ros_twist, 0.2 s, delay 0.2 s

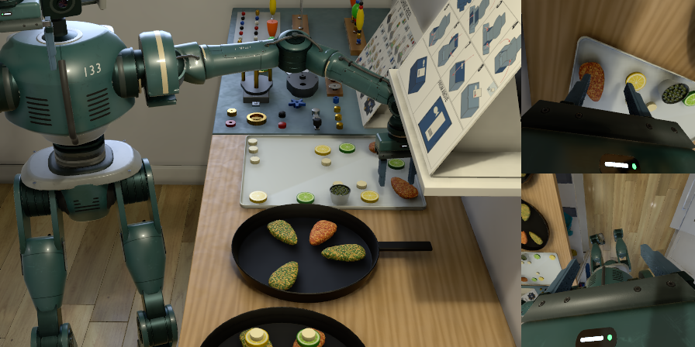R 346 -67 475, 0 0 -100, 0 -100 0, 110. L 268 741 55, 1 0 -100, -13 -99 0, 61. Base. Camera 1650 70 1014, -82 20 -53, 24 97 -1

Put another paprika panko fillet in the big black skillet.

right_twist: {linear: {x: 0.000, y: 0.000, z: 0.000}, angular: {x: 0.00, y: 0.00, z: 0.00}}
right_gripper: {position: 0.110}
left_twist: {linear: {x: -0.013, y: 0.049, z: -0.014}, angular: {x: -0.01, y: 0.00, z: 0.49}}
left_gripper: {position: 0.061}
cmd_vel: {linear: {x: 0.000, y: 0.000}, angular: {z: 0.00}}
